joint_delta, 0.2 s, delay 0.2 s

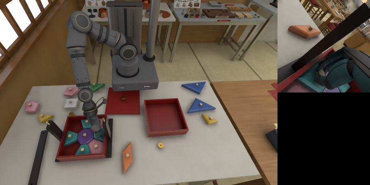R joints 84 49 50 121 25 3 -91, 434 -166 62, 6 1 -100, 97 24 6, 7, tips 13 28 104, 21 47 105, 5 48 105. Torso joints 592. Base. Camera 747 -20 754, -63 9 -77, 10 99 4

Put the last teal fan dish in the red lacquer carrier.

R497518496496494489494493t501506498i499497499m500497499 B500500500
